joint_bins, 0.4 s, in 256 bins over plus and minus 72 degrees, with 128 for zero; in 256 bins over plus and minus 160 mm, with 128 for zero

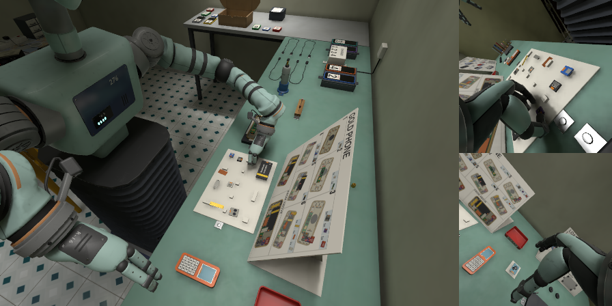R joints 144 108 -124 131 -119 73 -149, 437 -325 268, 0 0 -100, 100 0 0, 81, tips 13 -10 103, 18 89 104, 3 90 105. L joints 52 49 -45 86 119 -82 -38, 500 165 4, 0 0 -100, 7 100 0, 13, tips 14 -21 91, 14 -58 91, 5 -36 62. Torso joints 218. Base. Camera 627 -355 629, -27 62 -74, 93 38 -2

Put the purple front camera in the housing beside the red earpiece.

128 128 128 128 128 128 128 255 128 128 128 128 128 128 128 128 128 127 127 128 127 127 128 127 43 128 128 128 128 128 128 128 128 128 128 128 128 128
